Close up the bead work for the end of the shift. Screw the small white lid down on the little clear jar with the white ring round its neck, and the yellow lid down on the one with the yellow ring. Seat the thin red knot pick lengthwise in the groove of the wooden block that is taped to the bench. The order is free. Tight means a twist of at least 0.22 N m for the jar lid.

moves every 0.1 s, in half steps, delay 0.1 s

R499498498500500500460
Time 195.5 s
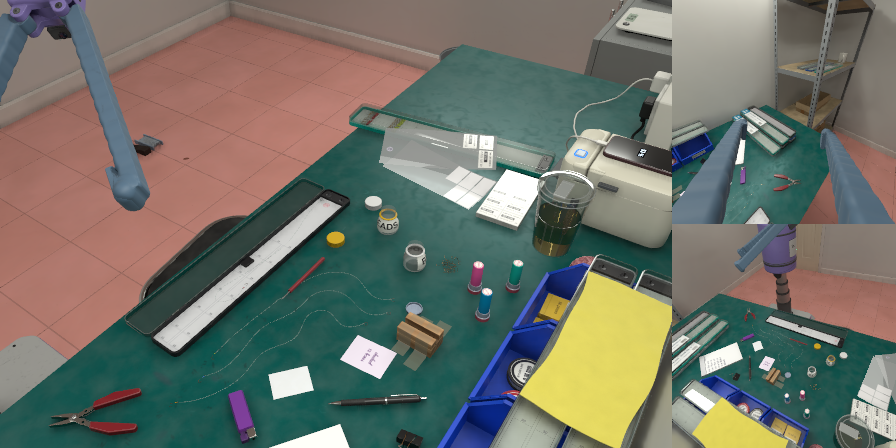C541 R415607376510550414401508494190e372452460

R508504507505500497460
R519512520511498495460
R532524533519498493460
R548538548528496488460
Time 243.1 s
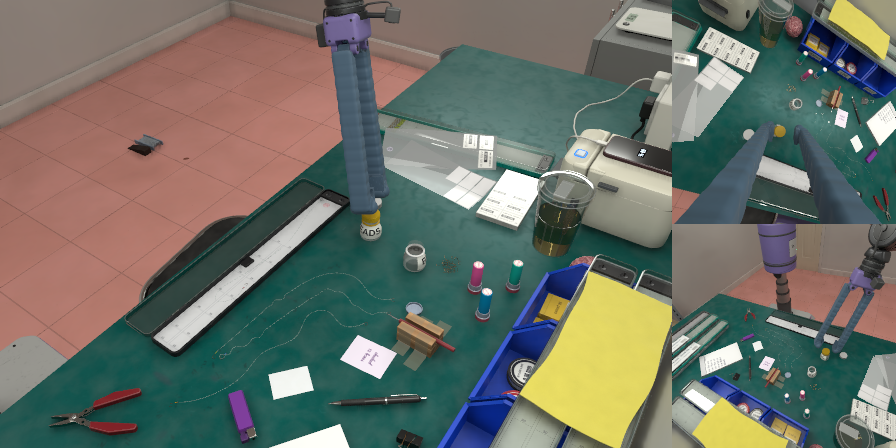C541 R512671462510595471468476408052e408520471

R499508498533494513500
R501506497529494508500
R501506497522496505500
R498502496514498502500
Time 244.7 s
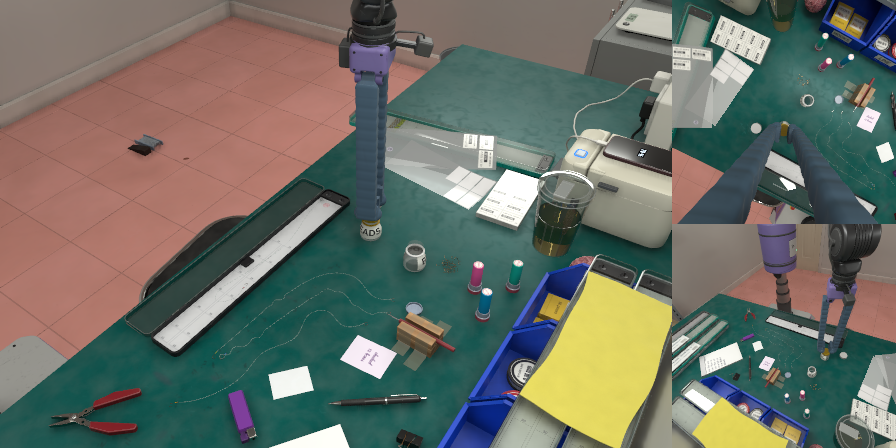C541 R512675462500600500475500403016e413528453

R501504497
R499506498
R499508498
R497510499
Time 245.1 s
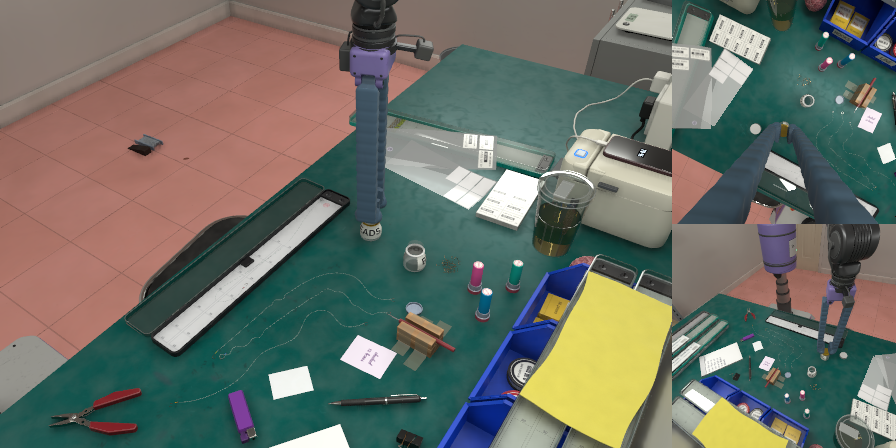C541 R512676462500600500475500403016e413529453

R497514499
hold
hold
R495516498499504503500
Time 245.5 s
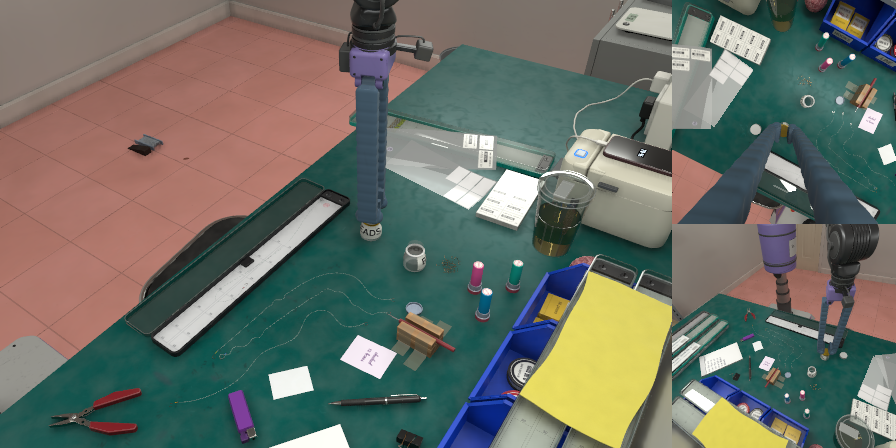C541 R513676462501600500475500403016e413529453

R495520498499522503500
R495526498498542501500
R496532497498552501500
R496536500498556501500
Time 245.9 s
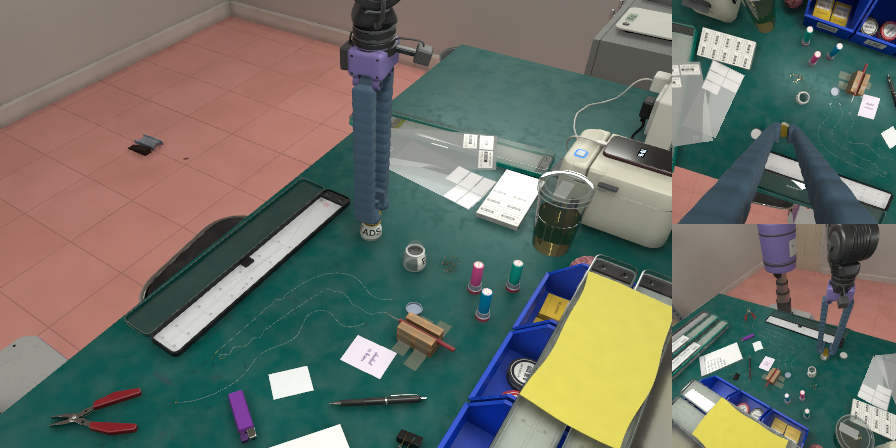C541 R513676462501600500455500411016e413530453

R496540497498558501500
R495542498498556501500
R495544498499556503500
R495544498499556503500
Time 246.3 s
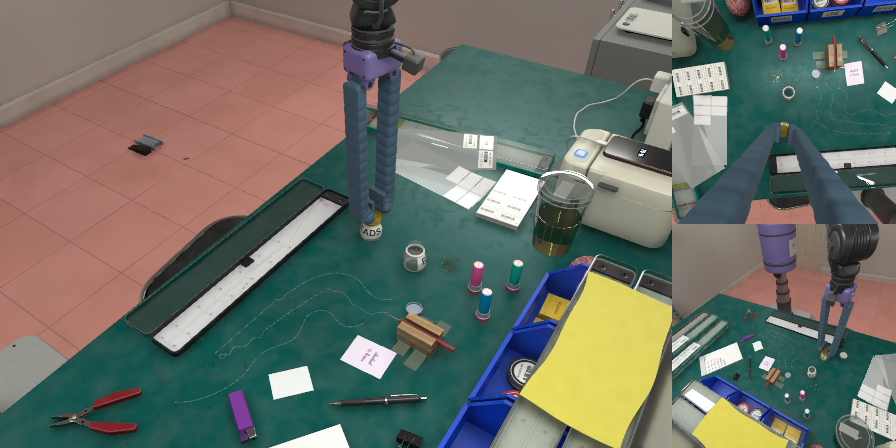C541 R513677462501600500422501437016e413530453

R496546497498556501500
R495544498498556501500
R496544497499556503500
R496544497501556502500
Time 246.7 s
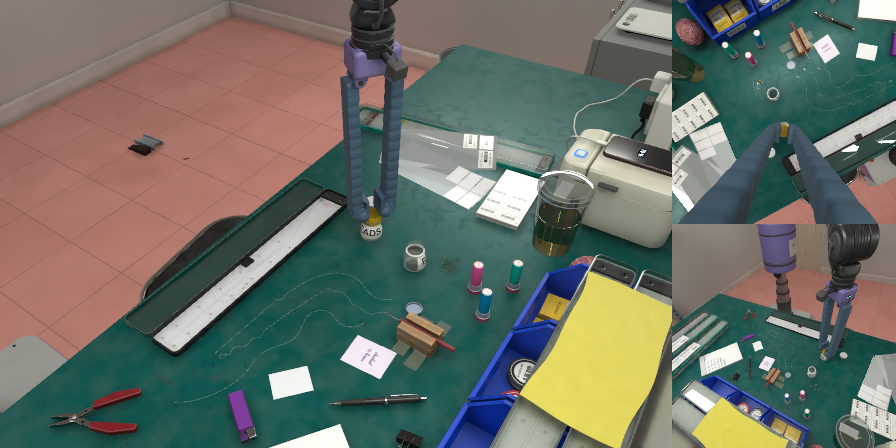C541 R513677462501600500403501474016e413531453

R496546497500556500500
R496546497498558501500
R496546497499556503500
R496546497499556503500
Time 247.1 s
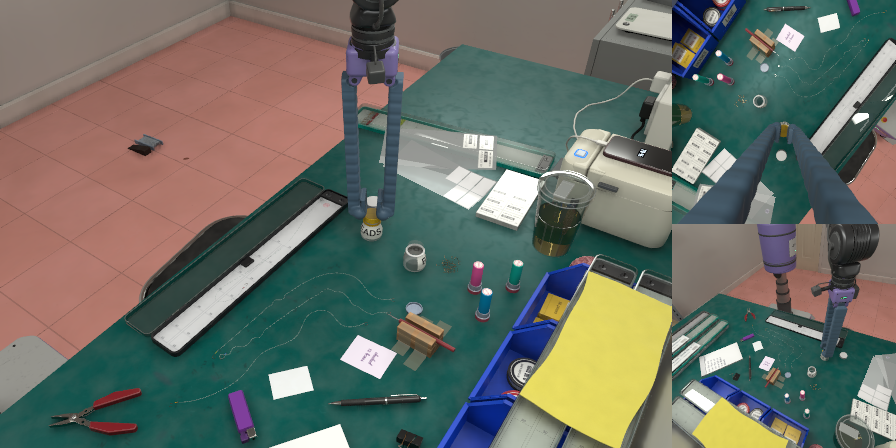C541 R513677462501600500401501511016e413531453

R494546496498556501500
R494546496500556500500
R494546496501556502500
R494546496499556503500
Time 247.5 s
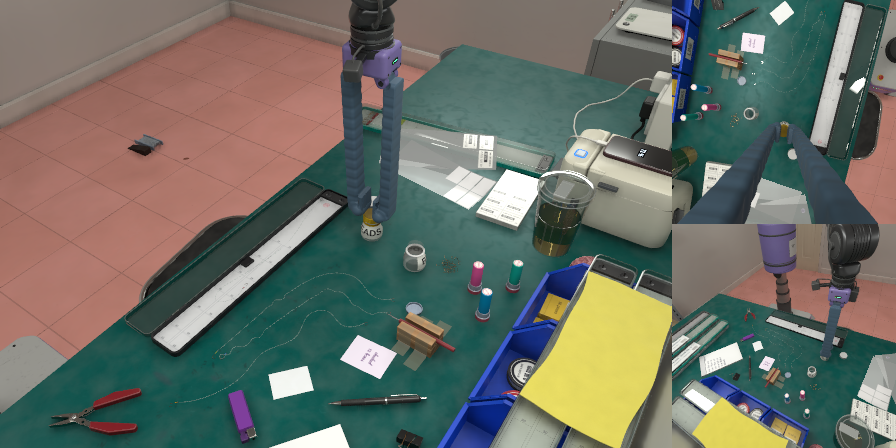C541 R513677462501600500414501550016e413530453

R494548496499556503500
R494548496499556503500
R494548496501556502500
R494548496501556502500
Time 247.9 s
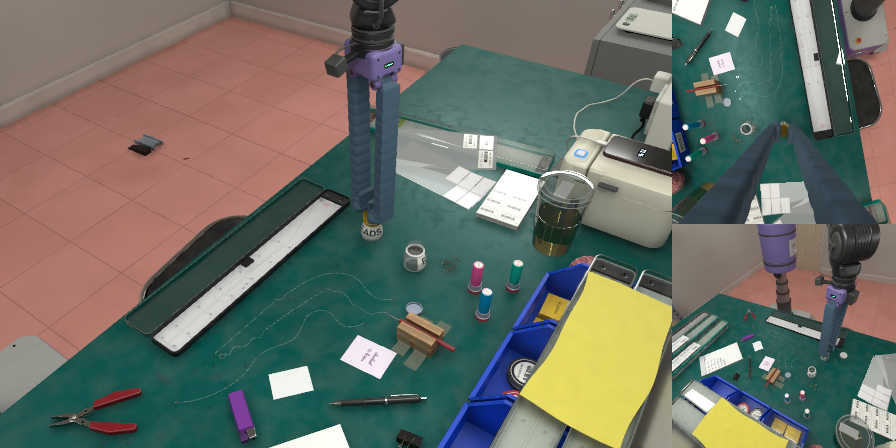C541 R513677462501600499446501584016e413531454

R494550496501556502500
R494550496500558504500
R492550497500558504500
R492548497501556502500
